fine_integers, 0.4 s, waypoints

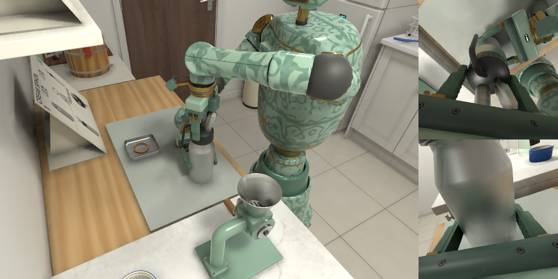R 473 224 73, -5 98 -18, 100 5 0, 78. L 473 221 209, 0 0 -100, -63 -78 0, 69. Base. Camera 632 846 694, -22 -74 -63, -97 26 3
47276,22388,7295,-12967,-13686,-10810,7818,47274,22124,20930,-29594,10479,75,6887,0,0,0

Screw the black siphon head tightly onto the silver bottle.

47263,22385,7337,-12961,-13660,-10815,6788,47241,22065,20876,-29258,11375,72,5887,-2,1,-1
